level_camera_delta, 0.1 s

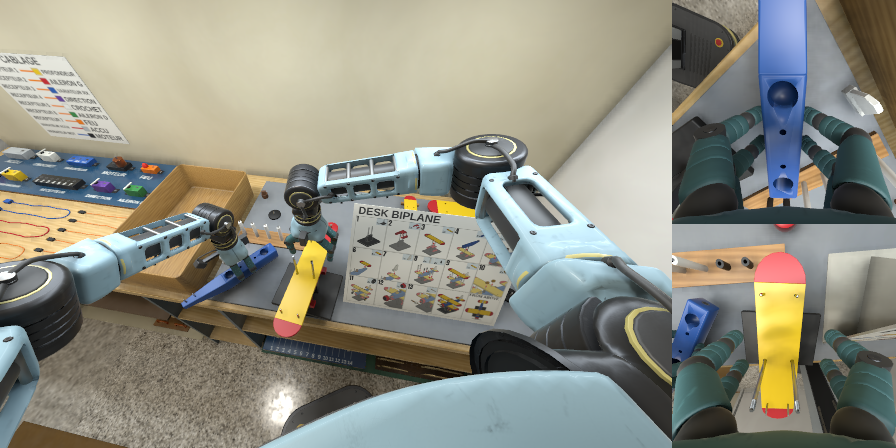R -60 525 349, 1 100 4, 97 0 -22, 84, tips 19 -50 131, 19 50 131, -19 50 131, -19 -50 131. L -279 633 350, 0 100 0, -66 0 75, 33, tips 19 24 130, 19 -26 131, -19 -25 131, -19 24 130. Base. Head -21 50. Camera 700, 0 77 63, 100 0 0

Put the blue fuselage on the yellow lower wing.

R533434499504488498499i500500500m500500500r500499500 L519434490500513500485t500472487i500544474m500544474r500458476 B500500500
